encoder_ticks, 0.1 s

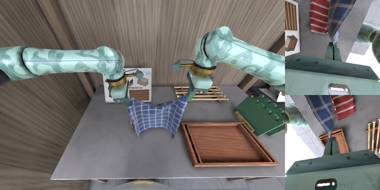R joints 92 46 -74 113 143 -131 33, 410 -202 368, 0 0 -100, 99 -14 0, 2. L joints 104 31 -98 110 125 -91 16, 412 71 327, 3 -16 -99, -100 -2 -3, 2. Torso joints 444. Base. Head 0 44. Camera 117 0 664, 72 0 -69, 0 -100 0
3090,2575,1201,3333,3670,559,2421,2,3232,2402,937,3299,3472,1018,2226,2,444,0,0,2048,2048,2548

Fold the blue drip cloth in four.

3019,2590,1238,3316,3619,552,2299,0,3287,2358,898,3236,3558,920,2223,0,444,0,0,2048,2048,2548
